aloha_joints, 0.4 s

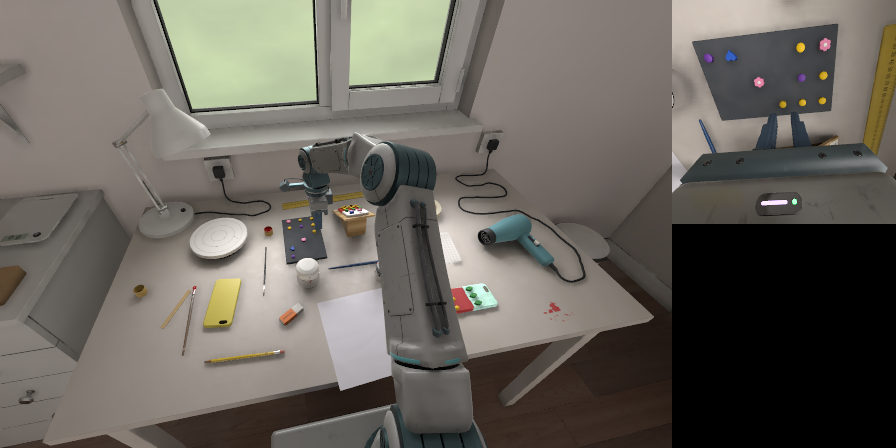R joints 10 53 28 71 -25 62 110, 693 53 798, 0 0 -100, 100 -1 0, 19. Torso joints 403. Base. Head -11 42. Camera 5 134 1421, 72 -14 -67, -20 -98 0
[0.179, 0.928, 0.485, 1.233, -0.435, 1.085, 1.919, 0.17, 0.403, 0.000, 0.000, 0.000, -0.197, 0.740]

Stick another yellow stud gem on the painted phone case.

[0.160, 0.956, 0.469, 1.242, -0.440, 1.045, 1.936, 0.17, 0.403, 0.000, 0.000, 0.000, -0.197, 0.740]
